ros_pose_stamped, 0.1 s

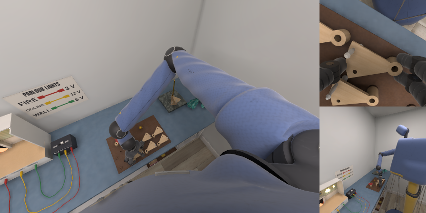R 392 75 43, 3 -3 -100, -67 74 -4, 77, tips 0 -52 176, 15 48 178, -15 46 178. Base. Head -14 54. Camera 128 -20 934, 56 -14 -81, -25 -97 0
pose: {position: {x: 0.3922, y: 0.0753, z: 0.0434}, orientation: {x: -0.358, y: 0.933, z: -0.019, w: 0.010}}
gripper: {position: 0.0770}
thumb: {thumb_x: 0.0000, thumb_y: -0.0524, thumb_z: 0.1763}
index: {index_x: 0.0152, index_y: 0.0476, index_z: 0.1778}
middle: {middle_x: -0.0152, middle_y: 0.0464, middle_z: 0.1778}
base: {forward: 0.0000, left: 0.0000, turn_left: 0.000}
head: {pan: -0.251, tilt: 0.948}

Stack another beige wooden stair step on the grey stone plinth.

pose: {position: {x: 0.3925, y: 0.0756, z: 0.0567}, orientation: {x: -0.358, y: 0.933, z: -0.020, w: 0.010}}
gripper: {position: 0.0621}
thumb: {thumb_x: 0.0000, thumb_y: -0.0433, thumb_z: 0.1754}
index: {index_x: 0.0152, index_y: 0.0384, index_z: 0.1770}
middle: {middle_x: -0.0152, middle_y: 0.0370, middle_z: 0.1770}
base: {forward: 0.0000, left: -0.0001, turn_left: -0.001}
